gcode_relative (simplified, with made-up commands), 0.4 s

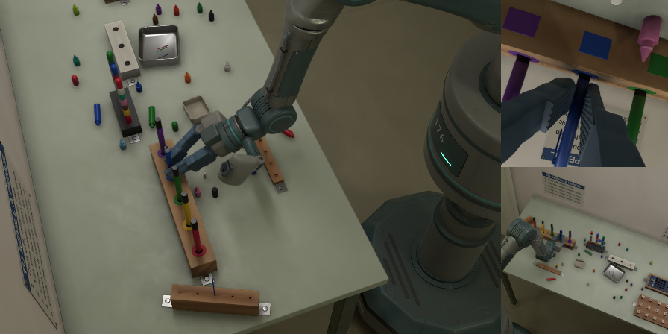R 740 -68 73, 89 9 -44, -10 100 0, 12. Base. Camera 755 701 1217, -13 -54 -83, -97 24 -1

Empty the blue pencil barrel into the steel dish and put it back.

G91 G1 X0.4 Y0.7 Z6.5 A0.0 B0.0 C0.0 S0.0
